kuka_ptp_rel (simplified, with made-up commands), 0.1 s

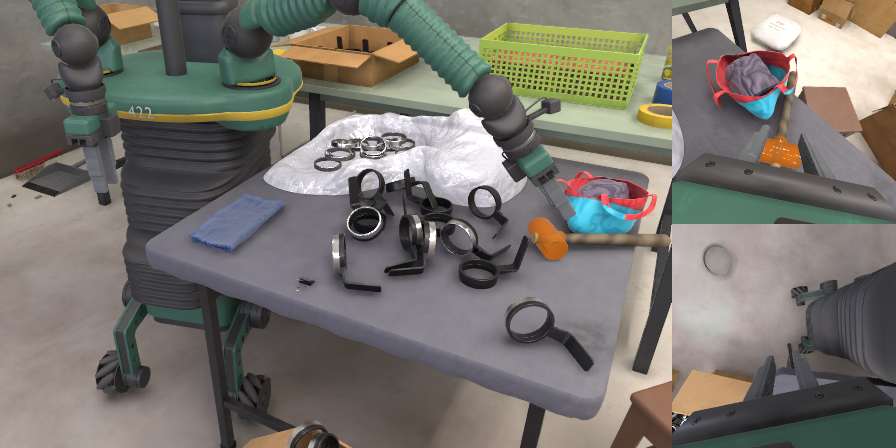R joints 1 31 40 121 -32 39 -34, 372 3 733, 0 0 -100, -100 -8 0, 30. L joints 61 62 -9 64 -36 30 -109, 245 863 716, -18 58 -80, 96 29 0, 50. Torso joints 466. Base. Camera 1271 682 1211, -85 -20 -49, -23 97 -1

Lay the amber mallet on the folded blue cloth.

R: PTP_REL {A1 -0.04, A2 -0.01, A3 0.01, A4 -0.04, A5 0.01, A6 0.05, A7 0.03}
L: PTP_REL {A1 0.49, A2 1.33, A3 0.23, A4 -1.51, A5 0.08, A6 0.05, A7 -0.33}
